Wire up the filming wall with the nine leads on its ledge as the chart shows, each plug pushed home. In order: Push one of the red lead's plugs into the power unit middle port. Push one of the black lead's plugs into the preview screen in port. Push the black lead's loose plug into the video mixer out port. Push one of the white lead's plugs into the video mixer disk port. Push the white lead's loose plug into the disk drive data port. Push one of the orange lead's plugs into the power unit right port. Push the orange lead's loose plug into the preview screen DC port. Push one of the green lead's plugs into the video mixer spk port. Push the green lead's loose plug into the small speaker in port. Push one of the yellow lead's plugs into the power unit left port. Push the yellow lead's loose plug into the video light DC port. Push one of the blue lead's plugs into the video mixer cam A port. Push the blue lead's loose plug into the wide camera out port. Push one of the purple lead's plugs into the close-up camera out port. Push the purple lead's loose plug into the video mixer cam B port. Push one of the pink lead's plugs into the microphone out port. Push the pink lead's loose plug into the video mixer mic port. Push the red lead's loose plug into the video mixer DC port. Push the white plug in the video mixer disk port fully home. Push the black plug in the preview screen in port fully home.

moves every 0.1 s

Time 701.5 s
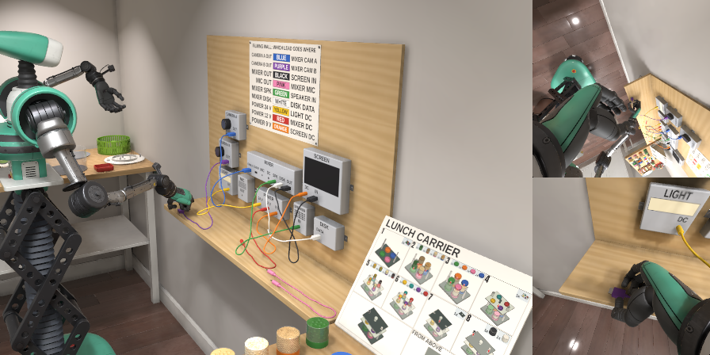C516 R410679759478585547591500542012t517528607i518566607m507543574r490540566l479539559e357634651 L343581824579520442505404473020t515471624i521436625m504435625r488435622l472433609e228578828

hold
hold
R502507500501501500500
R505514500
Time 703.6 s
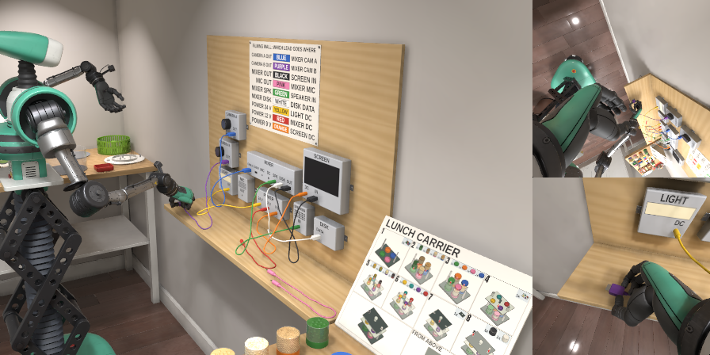C516 R411676759478585548591499542007t519531607i518563608m507543568r491540561l479540555e359633651 L343581824579520442505404473020t515471624i521436625m504435625r488435622l472433609e228578828

R499493500t500511494i502489494m500500497l500500498
Rm500500497r499500497l500500498
Rt500511495m500500497l500501498
Rm500501498r500501498
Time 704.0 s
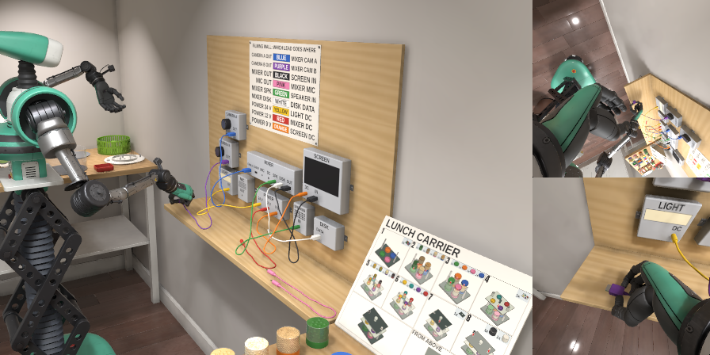C516 R411674759478585548591500542007t519531606i518563608m507543564r490540558l479541552e359633650 L343581824579520442505404473020t515471624i521436625m504435625r488435622l472433609e228578828

Rl500501499
R504495494500503500500
R510487483500508500500m500501499r499501499l500501499
R516480472500513499500
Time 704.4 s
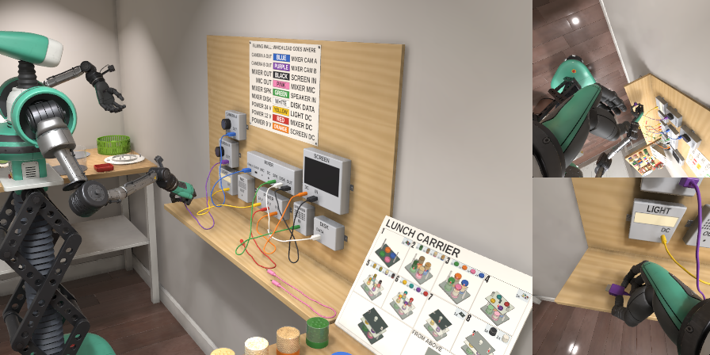C516 R413672756481585549593500537008t519531606i518563608m507544563r490541557l478542551e359633648 L343582824579520442505404473020t515471624i521436625m504435625r488435622l472433609e228578828

R520475466500516499500
R522473462500518499500t501514493i503486492r500502499
R523472461500519499500t501516492i503484491
R523472462500519499500t501518490i504482489
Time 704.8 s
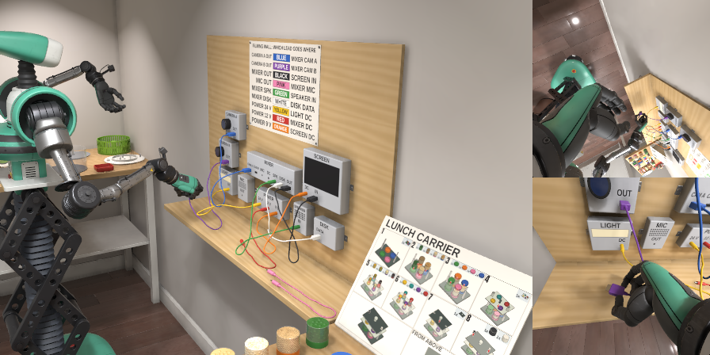C516 R424659739497585552600498509008t519531606i518563608m507545563r490543556l478542551e355631641 L343581824579520442505404473020t515471624i521436625m504435625r488435622l472433609e228578828

R523472462500519499500t501521489i504480488
R523473462499519499500t502523487i505479486e499495491
R523473461499519499500t502524486i505478485e502494492
R524472461499519499500e503495495
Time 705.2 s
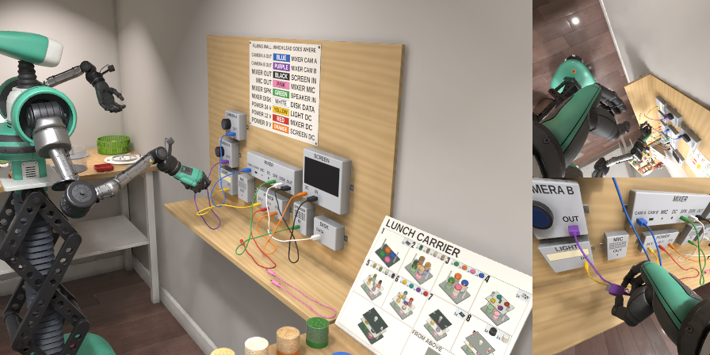C516 R435648723512585551598496482008t519531607i518563608m507545563r490543556l478542551e355629637 L343581824579520442505404473020t515471624i521436625m504435625r488435622l472433609e228578828

R523472462499519499500e505496498
R523471462499519499500e507495499
R523472462499519499500e509495500
R524472462499519499500e511494502
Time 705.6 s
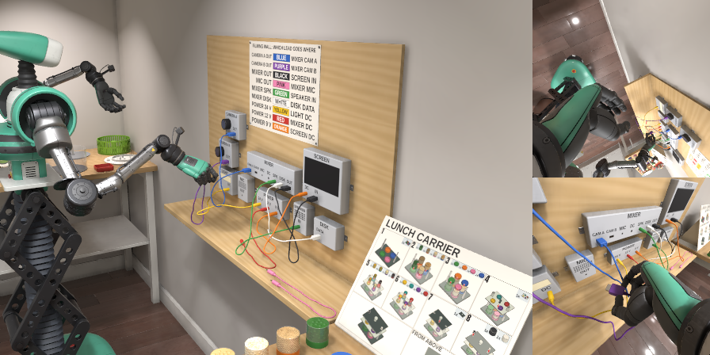C516 R444638709525586545591495459008t519531607i518563608m507545563r490543556l478542551e357627636 L343581824579520442505404473020t515471624i521436625m504435625r488435622l472433609e228578828

R524472462499519499500e514493504
R525474467499519499500e517493508
R528479475499519500500e522493514
R533487490499519500500
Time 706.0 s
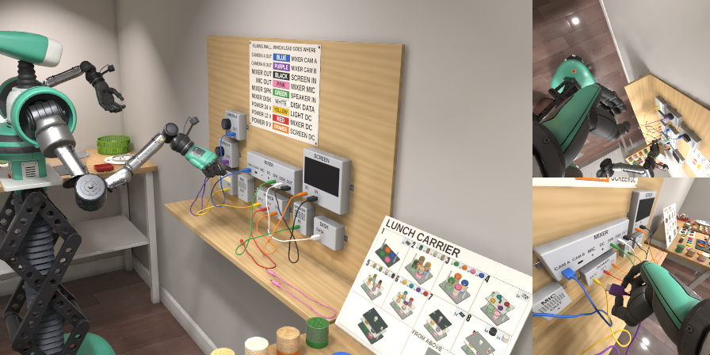C516 R458626694538586534574493433007t519531607i518563608m507545563r490543556l478542551e364625639 L343581824579520442505404473020t515471624i521436625m504435625r488435622l472433609e228578828

R538496507499518500500
R539503518499514499500
R536507521499508499500
R530509519499504499500
